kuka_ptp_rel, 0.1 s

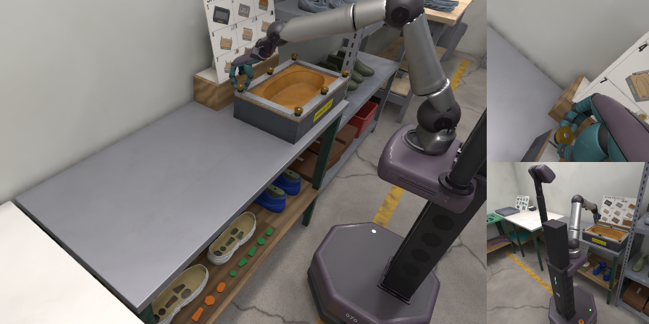R joints -25 37 -16 77 7 30 5, 681 167 954, 0 1 -100, 99 10 0, 19, tips 12 29 124, 24 63 125, 5 63 125, -10 43 56, -22 42 51. Torso joints 600. Base. Camera 57 1066 1509, 42 -64 -64, -81 -59 7

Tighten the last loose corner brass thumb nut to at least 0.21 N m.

PTP_REL {A1 -3.36, A2 1.25, A3 -4.11, A4 -0.78, A5 -1.09, A6 1.76, A7 6.87}
GRIP(4.2)
